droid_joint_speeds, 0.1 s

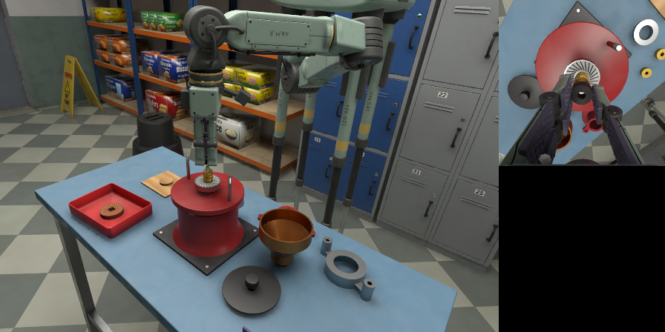R joints -57 114 88 88 66 92 -160, 760 96 218, 1 0 -100, -78 -62 -1, 24. Torso joints 608. Camera 1177 531 512, -70 -54 -47, -63 78 5

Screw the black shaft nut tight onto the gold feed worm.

[0.00, -0.03, 0.04, 0.04, 0.03, -0.05, -0.02, 1.00, 0.000]
